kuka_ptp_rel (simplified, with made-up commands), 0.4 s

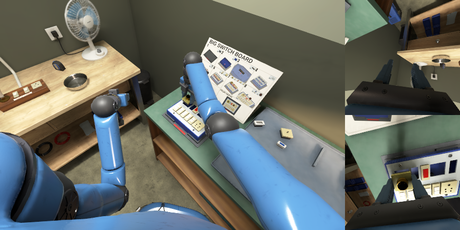R joints -24 59 42 0 -101 -119, 671 53 95, 0 0 -100, -59 -81 0, 47. L joints 17 6 133 0 -87 0, 543 359 167, 75 23 -62, -30 95 0, 50. Torso joints 585. Base. Camera 103 16 702, 58 13 -80, 21 -98 0

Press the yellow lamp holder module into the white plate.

R: PTP_REL {A1 -0.02, A2 0.13, A3 -0.74, A4 -0.01, A5 0.60, A6 0.02}
R: GRIP(36.9)
